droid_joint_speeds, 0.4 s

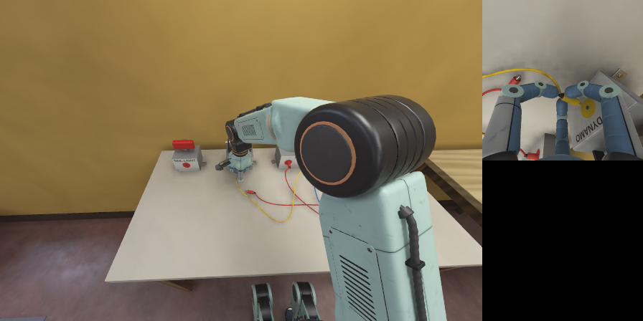R joints -22 25 91 -8 48 25, 506 195 37, 10 1 -99, 99 2 10, 13, tips 0 -15 132, 12 6 133, -13 6 133. Torso joints 132. Base. Head -2 46. Camera 67 207 582, 69 -3 -73, -4 -100 0

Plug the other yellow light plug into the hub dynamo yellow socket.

[0.01, 0.02, -0.03, 0.00, 0.01, -0.01, 1.00, 0.000, 0.000, 0.000, 0.000, 0.000, 0.000, 0.000, 0.000, 0.000, 0.000, 0.000, 0.000, 0.000, 0.00, 0.00]
